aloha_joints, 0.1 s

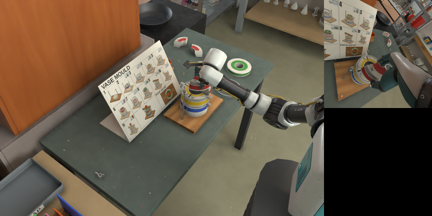R joints 19 35 96 5 -95 55, 470 -508 221, -1 3 -100, 50 -86 -3, 40, tips 16 18 124, 24 73 125, 7 74 125, -10 43 56, -22 41 51. Torso joints 444. Base. Camera 232 524 1148, 26 -64 -72, -93 -38 0
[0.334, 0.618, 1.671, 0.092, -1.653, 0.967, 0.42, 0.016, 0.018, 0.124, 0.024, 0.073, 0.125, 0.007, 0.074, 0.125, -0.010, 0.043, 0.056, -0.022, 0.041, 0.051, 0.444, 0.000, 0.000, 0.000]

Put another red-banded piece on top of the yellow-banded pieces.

[0.335, 0.617, 1.674, 0.091, -1.655, 0.966, 0.26, 0.018, 0.039, 0.120, 0.023, 0.062, 0.123, 0.005, 0.064, 0.122, -0.010, 0.043, 0.055, -0.021, 0.041, 0.051, 0.444, 0.000, 0.000, 0.000]
